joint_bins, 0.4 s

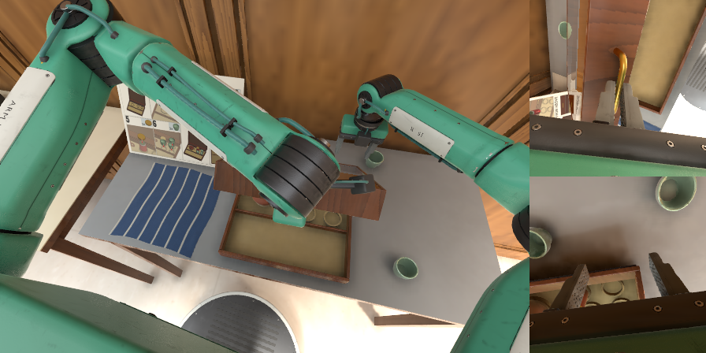R joints 91 32 -101 78 -87 80 -140, 690 -200 925, -1 0 -100, 10 -99 -1, 76. L joints 105 4 -88 117 85 -97 29, 414 -81 1085, 37 5 -93, -92 -11 -38, 8. Torso joints 641. Base. Camera 193 -109 1507, 49 19 -85, 32 -95 -2

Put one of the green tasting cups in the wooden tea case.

121 92 129 109 126 125 146 176 128 127 127 129 127 128 131 19 128 128 128 128
